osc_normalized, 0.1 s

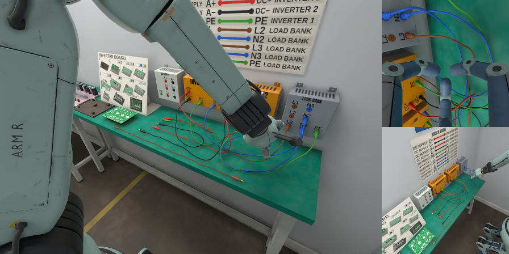R 480 -215 144, 67 -12 -74, -57 55 -60, 16, tips 0 -17 133, 14 8 132, -14 8 133. Camera -2 -275 519, 66 47 -58, 55 -84 -6

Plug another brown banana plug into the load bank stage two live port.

[-0.056, 0.052, -0.041, 0.000, 0.051, -0.108, 0.77, 0.000, 0.000, 0.000, 0.000, 0.000, 0.000, 0.000, 0.000, 0.000]
